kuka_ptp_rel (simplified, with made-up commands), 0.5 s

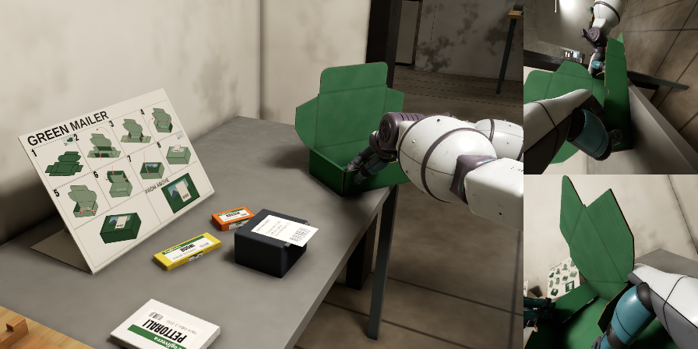R joints 46 26 -18 90 77 -32 15, 817 -116 30, 22 87 -44, 96 -12 24, 104, tips 25 -6 152, 30 119 154, 5 118 154. L joints 89 47 -75 100 65 -33 -48, 818 101 61, 66 1 -75, -4 100 -2, 0, tips 38 -53 147, 26 -73 151, 6 -67 149. Torso joints 432. Base. Camera 482 1243 596, 42 -80 -42, -88 -47 0

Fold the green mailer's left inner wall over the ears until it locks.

R: PTP_REL {A1 -0.08, A2 -0.17, A3 0.05, A4 0.03, A5 -0.37, A6 0.13, A7 0.25}
R: GRIP(88.3)
R: SET_thumb({thumb_x 6.7, thumb_y 3.1, thumb_z 3.3})
R: SET_index({index_x -0.2, index_y -1.1, index_z 0.4})
L: PTP_REL {A1 -0.04, A2 0.58, A3 -0.09, A4 -0.10, A5 1.14, A6 0.42, A7 -1.18}
L: SET_thumb({thumb_x 0.2, thumb_y 0.5, thumb_z 1.0})
